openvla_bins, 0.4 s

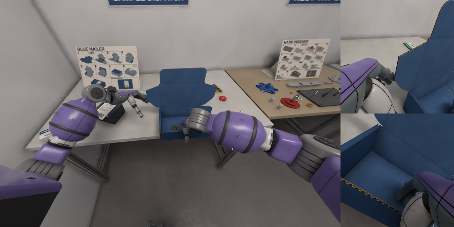R 78 104 587, 0 76 65, -1 -65 76, 70, tips 15 4 124, 21 89 126, 4 89 125, -12 90 122. L -125 -33 573, 67 61 43, -20 70 -69, 96, tips 15 12 123, 21 -106 124, 4 -107 125, -13 -106 122. Base. Head 12 47. Camera 1382, 0 -68 -73

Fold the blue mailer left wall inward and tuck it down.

128 128 128 128 128 128 210 128 128 128 128 128 127 128 128 128 128 128 128 130 144 114 135 131 143 255 128 128 128 128 128 128 128 128 128 128 128 128 128 128 128 128 128
